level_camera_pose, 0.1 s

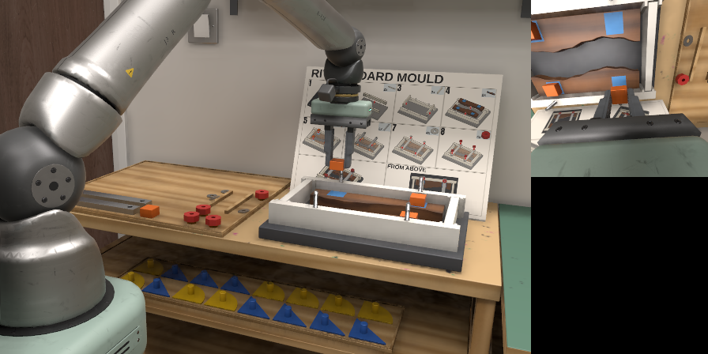R 150 258 1054, 0 100 0, -93 0 38, 27. Base. Camera 375, 0 27 96, 100 -2 0
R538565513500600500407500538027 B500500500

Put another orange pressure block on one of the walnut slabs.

R537565513500600500407500538000
